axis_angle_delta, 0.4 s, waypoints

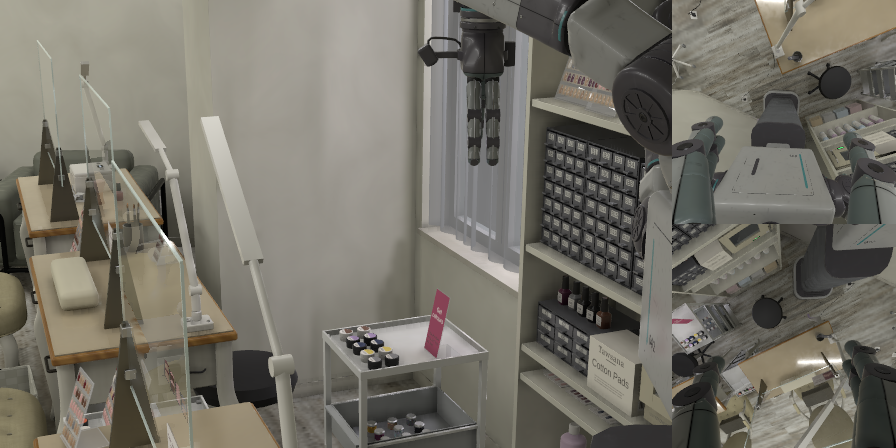R 319 -374 1608, 0 0 -100, 0 100 0, 126, tips 0 -75 146, 12 74 147, -12 74 147. L 339 -20 1567, 0 0 -100, 0 -100 0, 126, tips 0 75 145, 12 -74 147, -12 -74 147. Camera 431 1316 1842, 7 -96 -28, -100 -7 -1

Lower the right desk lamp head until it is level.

right position: 11.7 -0.5 -3.8; rotation: 0.23 -0.73 -0.64 25.2
left position: 0.0 0.0 0.0
